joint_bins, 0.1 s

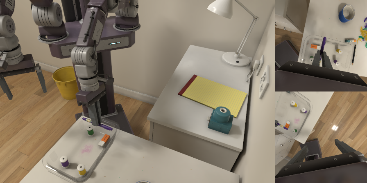R joints 21 25 110 0 45 -21, 388 -317 204, 0 0 -100, 0 -100 0, 110. L joints -34 62 63 -11 44 87, 533 -91 108, 24 0 -97, 69 -70 18, 11. Torso joints 687. Camera 1117 -138 728, -72 27 -64, 34 94 1

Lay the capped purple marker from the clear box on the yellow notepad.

128 128 128 128 128 128 255 136 118 149 128 117 121 21 128
